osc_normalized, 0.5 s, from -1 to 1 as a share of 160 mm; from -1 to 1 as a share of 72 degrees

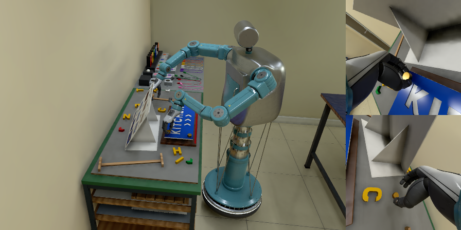R 573 -300 932, -1 0 -100, 88 47 -1, 43, tips 15 18 124, 24 76 125, 6 75 125. L 550 114 910, -1 0 -100, -74 -67 1, 19, tips 15 -27 124, 24 -62 125, 7 -62 125. Base. Camera 811 1461 1820, -18 -85 -50, -98 19 2

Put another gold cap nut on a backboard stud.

[0.191, -0.063, -0.273, 0.001, -0.002, 0.167, 0.10, 0.000, 0.000, 0.000, 0.000, 0.000, 0.000, 0.000, 0.000, 0.000, 0.000, 0.000, 0.000, 0.000, 0.000, 0.000, 0.91, 0.000, 0.000, 0.000, 0.000, 0.000, 0.000, 0.000, 0.000, 0.000, 0.000, 0.000, 0.000]
